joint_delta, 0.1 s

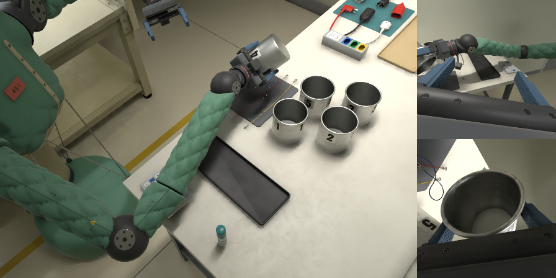R joints 64 21 -67 96 -136 28 -122, 885 200 152, 54 81 -21, -60 55 58, 101. L joints 5 72 -3 139 118 -23 136, 574 237 240, 46 -89 -7, -89 -45 -12, 110. Torso joints 554. Camera 864 -663 929, -13 56 -82, 99 11 -9

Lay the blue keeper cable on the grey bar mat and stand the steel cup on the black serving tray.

R473511543528560540592487 L501500500500500500500500
